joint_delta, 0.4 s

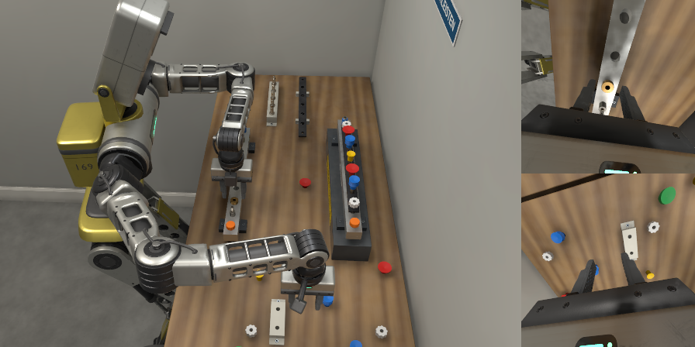R joints 118 64 -122 77 -77 88 -75, 469 -458 132, 0 1 -100, -99 11 0, 46. L joints 87 4 -88 106 -92 92 4, 312 -61 76, 0 0 -100, 99 -12 0, 44. Torso joints 386. Base. Camera 354 -1013 1113, 3 70 -71, 100 -5 -2

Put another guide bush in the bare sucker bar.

L522646538618543529474500 B500500500
